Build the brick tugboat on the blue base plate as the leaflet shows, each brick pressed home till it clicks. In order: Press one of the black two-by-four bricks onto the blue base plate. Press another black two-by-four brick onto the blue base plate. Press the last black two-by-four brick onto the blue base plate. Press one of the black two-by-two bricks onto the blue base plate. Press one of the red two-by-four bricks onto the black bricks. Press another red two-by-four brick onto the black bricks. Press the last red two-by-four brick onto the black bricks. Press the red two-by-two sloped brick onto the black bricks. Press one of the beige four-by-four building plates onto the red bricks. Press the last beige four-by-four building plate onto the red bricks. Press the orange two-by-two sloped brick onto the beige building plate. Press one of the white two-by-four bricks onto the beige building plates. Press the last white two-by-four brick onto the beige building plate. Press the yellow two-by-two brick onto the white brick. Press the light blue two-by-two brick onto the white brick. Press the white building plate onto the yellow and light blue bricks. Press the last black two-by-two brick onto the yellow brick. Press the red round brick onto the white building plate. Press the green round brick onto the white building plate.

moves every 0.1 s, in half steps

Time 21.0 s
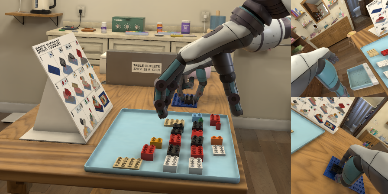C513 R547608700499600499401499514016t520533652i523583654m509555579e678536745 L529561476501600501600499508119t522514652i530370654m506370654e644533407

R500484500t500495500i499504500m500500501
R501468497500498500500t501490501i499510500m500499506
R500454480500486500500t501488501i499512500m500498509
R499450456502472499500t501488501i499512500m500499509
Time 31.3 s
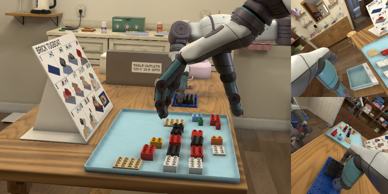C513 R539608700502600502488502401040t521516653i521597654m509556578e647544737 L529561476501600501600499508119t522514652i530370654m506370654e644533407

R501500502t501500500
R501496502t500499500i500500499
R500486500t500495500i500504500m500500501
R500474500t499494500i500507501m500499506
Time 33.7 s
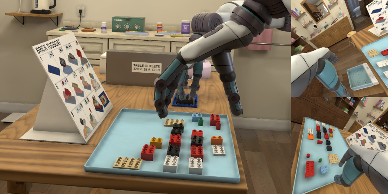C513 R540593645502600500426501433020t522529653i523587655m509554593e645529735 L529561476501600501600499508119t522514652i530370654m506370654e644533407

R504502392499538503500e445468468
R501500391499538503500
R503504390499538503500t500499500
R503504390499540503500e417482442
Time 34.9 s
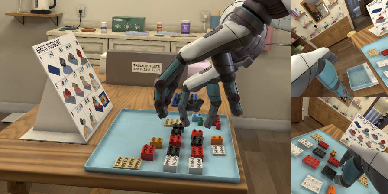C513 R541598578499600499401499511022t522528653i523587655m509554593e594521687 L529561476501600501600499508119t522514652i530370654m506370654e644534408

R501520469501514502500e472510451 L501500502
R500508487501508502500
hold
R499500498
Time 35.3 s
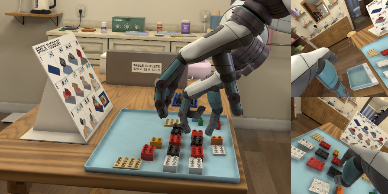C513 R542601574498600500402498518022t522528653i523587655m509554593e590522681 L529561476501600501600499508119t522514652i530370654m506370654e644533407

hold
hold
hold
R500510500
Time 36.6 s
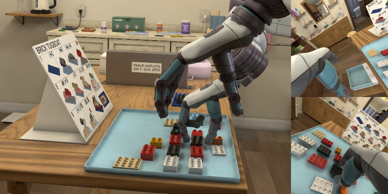C513 R542607573498600500401498517022t522528653i523587655m509554593e589527680 L529561476501600501600499508119t522514652i530370654m506370654e644533407

Rt500506500i500496500
Ri500496500
Rt500505500i501495500
Rt500499500i500498500
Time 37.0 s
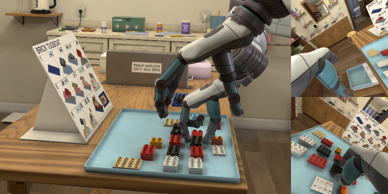C513 R542607573498600500401498517014t522534654i523583655m509554593e589527680 L529561476501600501600499508119t522514652i530370654m506370654e644533407

Rt500508498i501492498m500500498
Rt501518495i502483495m500499496
Rt502526492i504476492
R500494500m500500496
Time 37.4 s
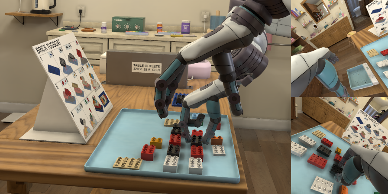C513 R542607573498600500401498517011t521536653i523581654m509553590e589527680 L529561476501600501600499508119t522514652i530370654m506370654e644533407

R500480500t503525492i504476492m500500496e503482501
R500464509m500500496e509472509
R500452524m500500496e518470525
R500452551e533472551
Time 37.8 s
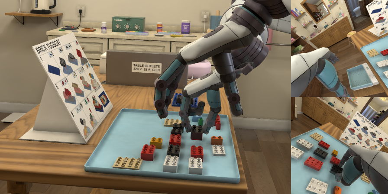C513 R541599577498600500401498517011t521536653i523581654m509554584e591522683 L529561476501600501600499508119t522514652i530370654m506370654e644534407

R501466581m500500496e547480575
R500478602500498500500e562492593
R499486609m500501497e570498595
R500488606e571500588
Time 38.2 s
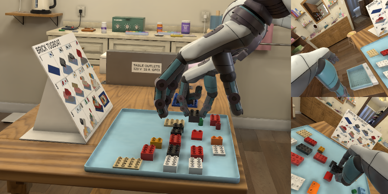C513 R541594599498600500401497516011t521536653i523581654m509554580e604519701 L529561476501600501600499508119t522514652i530370654m506370654e644533407

R499490605e574502582 Le498500501
R500492606499498498500m500501498e579502578
R500496608e582508576
R498492607e584504571
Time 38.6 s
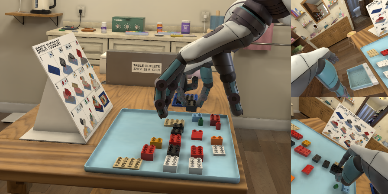C513 R541593622498600500401498515012t521536653i523581654m509555578e621520718 L529561476501600501600499508119t522514652i530370654m506370654e644533407

R500498606e580512562
R500498606e584512560 Le496502502
R498498607501498502500e586516555
R498500607e582518547
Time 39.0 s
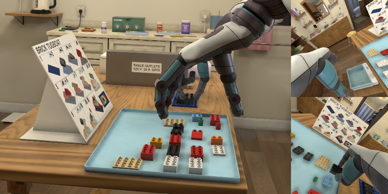C513 R541592646498600500401498513012t521536653i523581654m509556578e639523731 L529561476501600501600499508119t522514652i530370654m506370654e644533407

R498496607e579514540
R500500606t504524492e577514537
R500504606500498500500e574514531
R498502607e570514527
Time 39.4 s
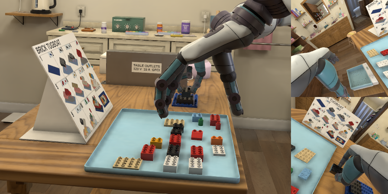C513 R541593669498600500401498512012t522536653i523581654m509556578e656526739 L529561476501600501600499508119t522514652i530370654m506370654e644533407

R500502608e566514522
R500504608500500500500e560516518
R500506606e557518517
R498510607500498500500e550516512
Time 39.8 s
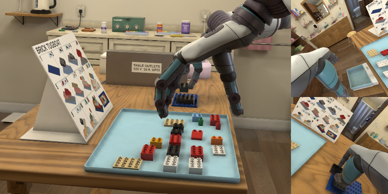C513 R541594693498600500401498512012t522536653i523581654m509556578e670530743 L529561476500600501600499508119t522514652i530370654m506370654e644533407

R498512607e545512510
R500514598e535512508
R499514582501500502500e529510506
R500516564
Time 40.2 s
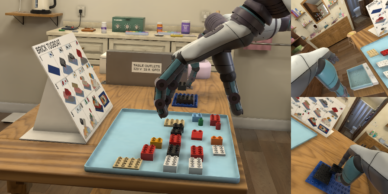C513 R541597713498600499401498511012t522536653i523581654m509556578e677532745 L529561476501600501600499508119t522514652i530370654m506370654e644533407

R498520543
R500516522
hold
hold
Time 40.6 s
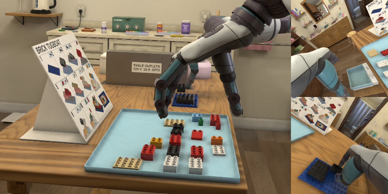C513 R541599717498600500401498511012t522536653i523581654m509556578e679534745 L529561476501600501600499508119t522514652i530370654m506370654e644533407

hold
R500500500
hold
R503504501
R505508502501502502500
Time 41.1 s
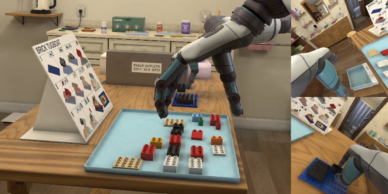C513 R541600717498600500401498511012t522536653i523581654m509556578e679534745 L529561476501600501600499508119t522514652i530370654m506370654e644533407

R505514502
R502522499500502500500
R498526496
R498522496
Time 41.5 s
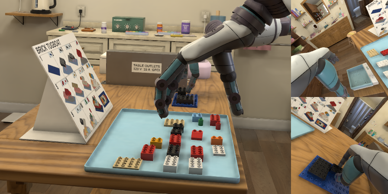C513 R542604717497600500401497512012t522536653i523581654m509556578e679535746 L529561476501600501600499508119t522514652i530370654m506370654e644533407

R499514498
R499510498
R500508500
hold
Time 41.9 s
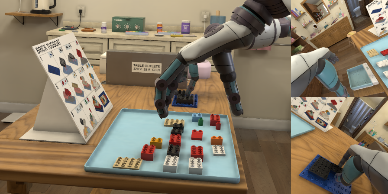C513 R541606717497600500401497512012t522536653i523582654m509556578e679536746 L529561476501600501600499508119t522514652i530370654m506370654e644533407

hold
R502504499
R502504499498500501500
hold
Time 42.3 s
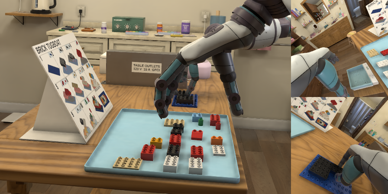C513 R542606717497600499401497512012t522536653i523582654m509556578e679536746 L529561476501600501600499508119t522514652i530370654m506370654e644533407

hold
hold
R500510500
R500518500
R501522502
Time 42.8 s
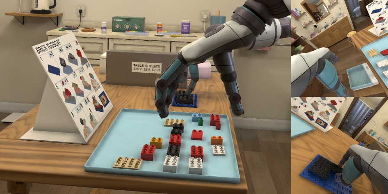C513 R542607717496600499401496513012t522536652i523581654m509556578e679536746 L530561476500600501600500508119t522514652i530370654m506370654e644533407

R501528502
R498536501500500496500e488498499
R498538501499500494500
R501536502
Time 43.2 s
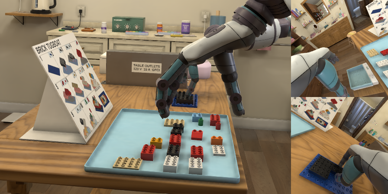C513 R541608717497600499401498513012t522536652i523581654m509556578e678536745 L530561475500600501600500508119t522514652i530370654m506370654e644534408

R501536502500500496500
hold
hold
R501524502t501512497i502488497
R501514502t500500501i500499500
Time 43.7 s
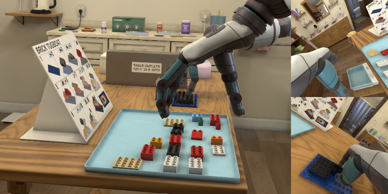C513 R541608717498600499401499513012t522536652i523581654m509556578e678536745 L530561475500600501600500508119t522514652i530370654m506370654e644534407

R501508502t500499500i500501500
R501500502
R502498499t500500499i500501500
R500494500i500501500
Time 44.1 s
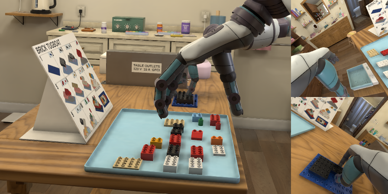C513 R542608717499600499401499513016t521533652i523583654m509556578e678536745 L529561476501600501600499508119t522514652i530370654m506370654e644534407

R500478500t500497500i499503500
R500462500
R502454499t500497500i500502500m500499503
R502458499t500497500i500501500m500499507
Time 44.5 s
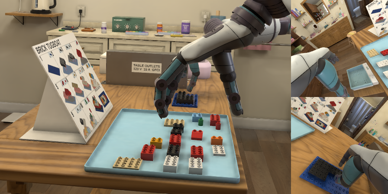C513 R542601717499600499401499513020t521531652i522586654m509555579e679534745 L529561476501600501600499508119t522514652i530370654m506370654e644534407

R500474500t500498501i500501500m500500507
Rm499500508
Rt500499501m499500507
Ri500501500m500499505
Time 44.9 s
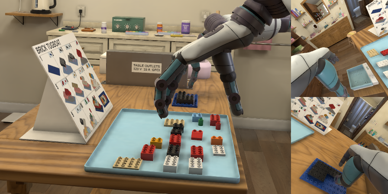C513 R542597717499600499401499513022t521528653i522587654m508554589e679534745 L529561476501600501600499508119t522514652i530370654m506370654e644534407

R500500500m500500502
Rt500495501i499506502
Rt500483502i499516502
Rt500471501i499530500m500500501
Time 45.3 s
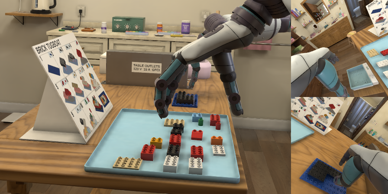C513 R542597717499600499401499513033t521522655i522596656m508554591e679534745 L529561476501600501600499508119t522514652i530370654m506370654e644534407

Rt501469499i500530498m500500502
Rt501475497i501522497
Ri500511497
Rt500494498
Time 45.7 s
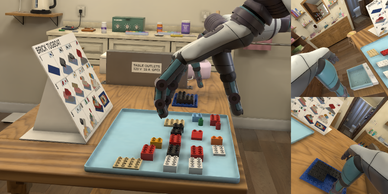C513 R542597717499600499401499513082t522488653i522627654m508554593e679534745 L529561476501600501600499508119t522514652i530370654m506370654e644534407

hold
R499498498t500501500i500498500
R499492489t500505502i500495501e495492498
R498484477t500508501i500493500e491488495
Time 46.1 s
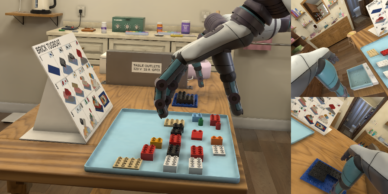C513 R542597716499600499401499513078t522488652i522620656m508554593e679533745 L529561476501600501600499508119t522514652i530370654m506370654e644533407

R496480453t500510501i500494499e482484495
R493484430t500511500i500494498
R488484410t500511500i500493499
R488488400t500511500i500492500
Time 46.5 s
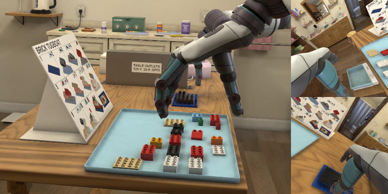C513 R540593702499600499401499513060t522502653i522611654m508554593e673530744 L529561476501600501600499508119t522514652i530370654m506370654e644533407

R489492392t500510499i500490496e444478484
R489494392t500509495i501490490
R489494392t501510488i502490486
R488498391t502511483i503491486e431482475
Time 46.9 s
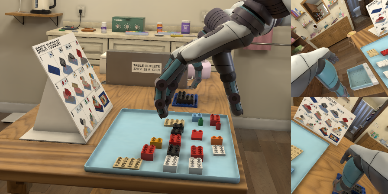C513 R538591678499600500401499513039t522516648i523597644m508554593e660527741 L529561476501600501600499508119t522514652i530370654m506370654e644533407

R488498391i502491491
R489498392t501506492i502491496
R491500392t500507497i501491499e422484462
R488500391t500509498e420478456
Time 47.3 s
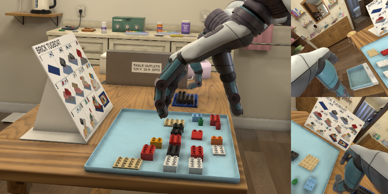C513 R535591655499600499401499513023t524526634i526585636m508554593e644523734 L529561476501600501600499508119t522514652i530370654m506370654e644533407

R488500391t500508499i500496500e417486451
R489504392e417492446
R489504392499500498500t500501500e421488445
R489502392t500501500e418488435
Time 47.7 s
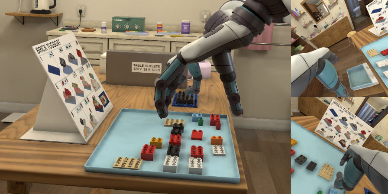C513 R532591631500600499401500513013t524534633i526581636m508554593e626520722 L529561476501600500600499508119t522514652i530370654m506370654e644533407

R489504392t500501500e422490433
R489504392t500499499i500498499e424492428
R488506391t501502499i501496499m500500498e423498421
R489508392t500499500i500499500m500501500e428498419 Le500500500
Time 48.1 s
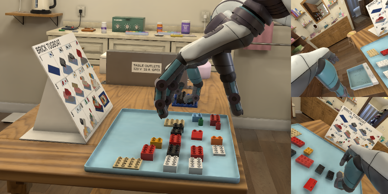C513 R530592607500600499401500513012t524534633i526579635m508554593e609519707 L529561476501600500600499508119t522514652i530370654m506370654e644533407

R489506392t500502500i500499500m500500499e434494416
R491512392i500502500m500500501
R486506391t500501500i500502500
R489510392e445500407
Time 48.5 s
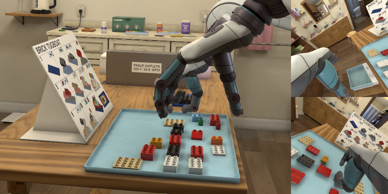C513 R527594583500600499401500513011t524536633i526580635m508554593e594519688 L529561476501600501600499508119t522514652i530370654m506370654e644534408

R492512393500500500500
R491514396
R492520409e462516416
R491518425e472508427
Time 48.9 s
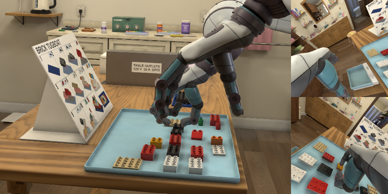C513 R525597561501600500401501513011t524536633i526581635m508554593e584521667 L529561476501600501600499508119t522514652i530370654m506370654e644533407

R495518447
R498518468
R498512486
hold
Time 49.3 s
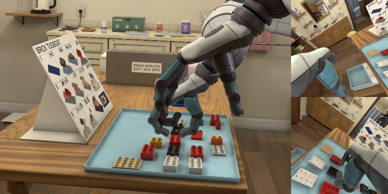C513 R524601553500600500401500513011t524536633i526581635m508554593e581523659 L529561476501600501600499508119t522514652i530370654m506370654e644534407

hold
hold
R502516499
R502534499502498499500
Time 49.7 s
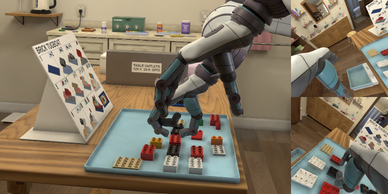C513 R524602553500600499401500513011t524536633i526581635m508554593e581524660 L529561476501600501600499508119t522514652i530370654m506370654e644534407

R502536499
R500528500e497508495
R500518500
R500512500
